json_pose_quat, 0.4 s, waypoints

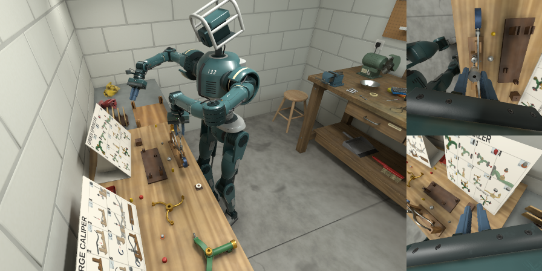R 421 -342 277, 60 35 -72, 49 -87 -1, 13. L 334 47 193, 0 -1 -100, 85 -52 1, 24. Base. Camera 822 936 896, -48 -66 -58, -80 60 -2
{"right": {"position": [0.421, -0.342, 0.277], "rotation": [0.100, -0.897, -0.235, -0.361], "gripper": 0.013}, "left": {"position": [0.334, 0.047, 0.193], "rotation": [0.004, 0.872, 0.489, 0.000], "gripper": 0.024}, "base": [0.000, 0.000, 0.000]}

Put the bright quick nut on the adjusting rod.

{"left": {"position": [0.335, 0.047, 0.184], "gripper": 0.000}}
